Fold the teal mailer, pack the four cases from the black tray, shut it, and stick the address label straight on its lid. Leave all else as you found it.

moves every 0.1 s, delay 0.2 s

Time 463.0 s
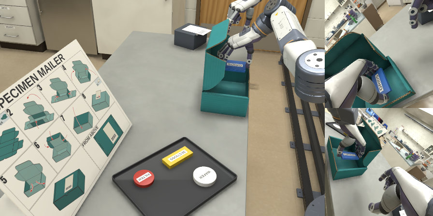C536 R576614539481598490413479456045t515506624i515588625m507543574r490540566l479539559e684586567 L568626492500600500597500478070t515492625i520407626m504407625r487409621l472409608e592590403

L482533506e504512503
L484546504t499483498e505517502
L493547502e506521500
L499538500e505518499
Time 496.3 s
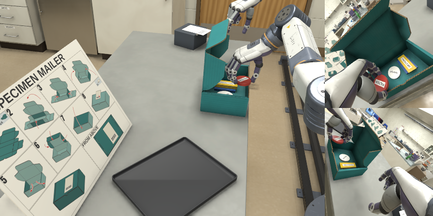C536 R576614539481598490413479456045t515506624i515588625m507543574r490540566l479539559e684586567 L566626470501600500598499478044t515484625i522425626m504424626r487431622l472428609e589592382

L497500505
hold
hold
L489513502
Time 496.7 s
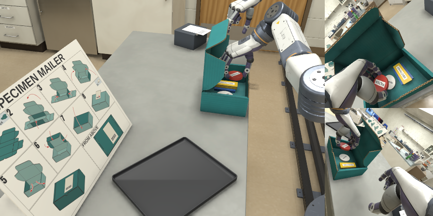C536 R576614539481598490413479456045t515506624i515588625m507543574r490540566l479539559e684586567 L564626476501600500597499478044t515484625i522425626m504424626r487431622l472428609e589592388

L481527505
L484539504e504515501
L493541502e504516499
L499534500
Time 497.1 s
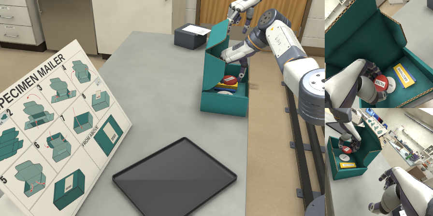C536 R575614539481598490413479456045t515506624i515588625m507543574r490540566l479539559e684586567 L559636477501600500598499478044t515484625i522425626m504424626r487431622l472428609e590596388

L500521499t501485497i499509498m500506498
L501510500t500495500i500503500m500502500
Lt500501500i500499500m500499500r500499500l500499500
Lt500503500i500497500m500496500r500496500l500496500
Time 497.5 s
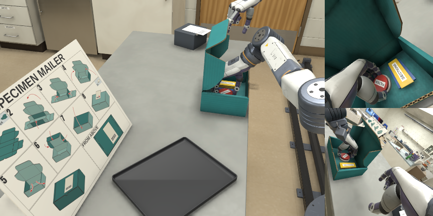C536 R576614539481598490413479456045t515506624i515588625m507543574r490540566l479539559e684586567 L558646477500600500597500478045t515484625i521425626m504424625r487431622l472428609e591600388

L500501500t500504500i500495500m500494500r500494500l500494500
Lt500513500i500485500m500486500r500480500l501484500
Lt500510500i500488500m500490500r500483500
Lt500506500
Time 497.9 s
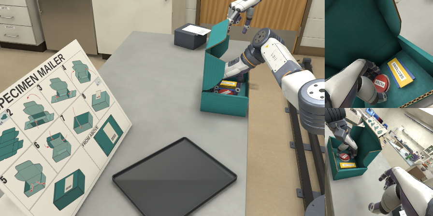C536 R575614539481598490413479456045t515506624i515588625m507543574r490540566l479539559e684586567 L559646477500600500597500478058t515490625i522418626m504417626r487423622l472420610e592600388

Ll500497499
Li499500500l500497499
hold
Ll500499500
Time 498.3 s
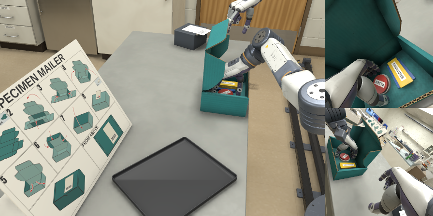C536 R576614539481598490413479456045t515506624i515588625m507543574r490540566l479539559e684586567 L559646477500600500598500478071t515496625i521410626m504411625r487411622l473410609e591600388

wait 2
R499513498 L500479500
R497524497 L501458500i500499500l500499500
R498521497500499500500 L506449498t500495500i500501500m500502500e493475499
L514454495500500501500t500501500i500499500m500499500r500499500l500498499e494477496
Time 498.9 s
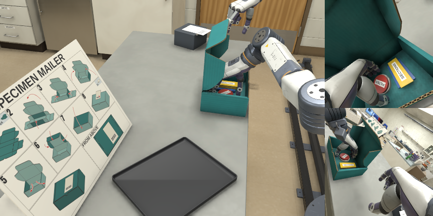C536 R575617539482598490413479456045t515506624i515588625m507543574r490540566l479539559e684588567 L559640477500600500598500478071t515496625i521410626m504410625r487411622l473409609e590597388

L527461490500500502500
L537466488500500502500m500497500r500498500
L536467490500500502500
L529463493500500502500t500502500i500498500r500498500l499496499
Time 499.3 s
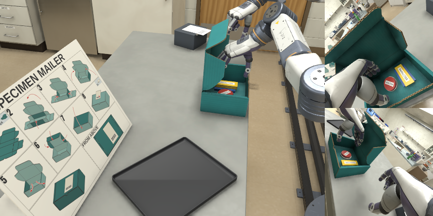C536 R575620538481598490413479455045t515506624i515588625m507543574r490540566l479539559e684589567 L566623474498600501598502478071t515496625i521410626m504410625r487410622l473410609e589590386

L519456499e496469504
L510450504500501501500t500502500m500498500r500498500l499496498e496449505
L505446507500500502500l500498499e499435505
L504446507500500502500t500502500i500498500m500498500r500498500l500498499e504432503
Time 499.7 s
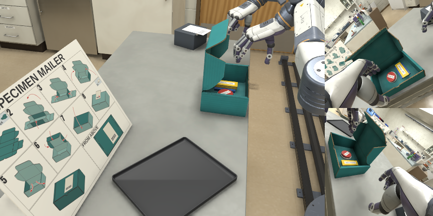C536 R575620538481598490413479455045t515506624i515588625m507543574r490540566l479539559e684589567 L576607473495600501597505478075t515498625i521408626m504408625r487408622l472407608e587578387

L504446507501500502500e509435502
L504450506501500502500e511446501
L503467503e508467501
Le504486500
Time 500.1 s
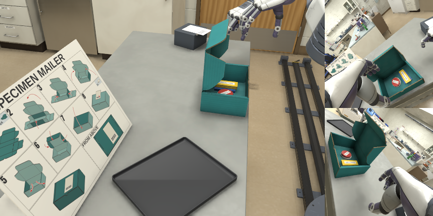C536 R575620538481598490413479455045t515506624i515588625m507543574r490540566l479539559e684589567 L578585475492600502597508478079t515500625i521406626m504406625r487406622l472405607e590552388

L499499500
hold
hold
B501496502
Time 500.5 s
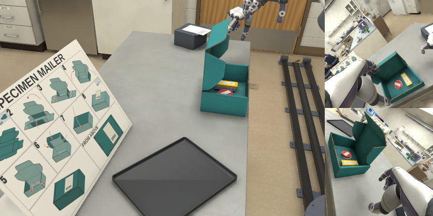C536 R575620538481598490413479455045t515506624i515588625m507543574r490540566l479539559e684589567 L578579476492600502597509478079t515500625i521406626m504406625r487406622l472405607e591548388

B501486507
B501471514
R501501503500500500500 B502457520
B501448524
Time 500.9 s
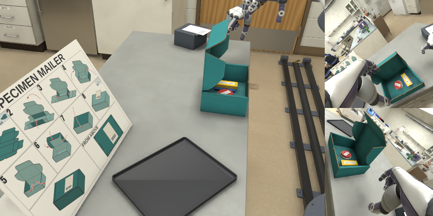C536 R574620540482598490414479454045t515506624i515588625m507543574r490540566l479539559e682589572 L578579477492600502597509479079t515500625i521406626m504406625r487406622l472405607e593549392

B500444527
B500444527
B499448525
B498457521
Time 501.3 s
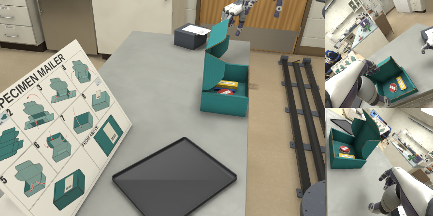C536 R572620553482598489417479448045t515506624i515588625m507543574r490540566l479539559e677589594 L581579491491600501599509487079t515500625i521406626m504406625r487406622l472405607e602549407

R500500499 B497469516
B498483508
hold
hold
